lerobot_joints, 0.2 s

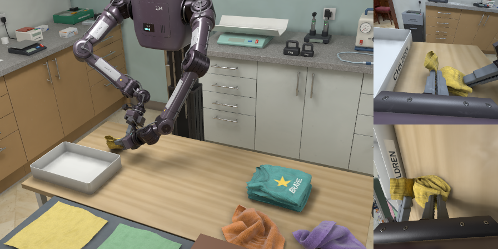R joints 58 19 -128 97 1 -75 35, 402 -30 29, 71 -2 -71, -71 2 -71, 5. L joints 62 20 -131 54 25 43 -109, 492 -18 55, -4 -91 -41, -100 5 1, 2. Torso joints 881. Base. Camera 1709 1064 985, -76 -45 -47, -48 88 -5
{"right_j1.pos": 58.1, "right_j2.pos": 18.6, "right_j3.pos": -127.8, "right_j4.pos": 97.1, "right_j5.pos": 1.3, "right_j6.pos": -75.4, "right_j7.pos": 35.3, "right_grip.pos": 5, "left_j1.pos": 62.0, "left_j2.pos": 19.6, "left_j3.pos": -131.1, "left_j4.pos": 54.2, "left_j5.pos": 25.3, "left_j6.pos": 42.8, "left_j7.pos": -109.4, "left_grip.pos": 2, "t1.pos": 881.3, "forward.pos": 0.0, "left.pos": 0.0, "turn_left.pos": 0.0}

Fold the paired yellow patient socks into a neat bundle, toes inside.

{"right_j1.pos": 58.1, "right_j2.pos": 18.6, "right_j3.pos": -127.7, "right_j4.pos": 97.1, "right_j5.pos": 1.3, "right_j6.pos": -75.4, "right_j7.pos": 35.3, "right_grip.pos": 7, "left_j1.pos": 62.1, "left_j2.pos": 19.5, "left_j3.pos": -131.6, "left_j4.pos": 54.2, "left_j5.pos": 25.8, "left_j6.pos": 42.9, "left_j7.pos": -110.4, "left_grip.pos": 3, "t1.pos": 881.2, "forward.pos": 0.1, "left.pos": 0.0, "turn_left.pos": 0.0}
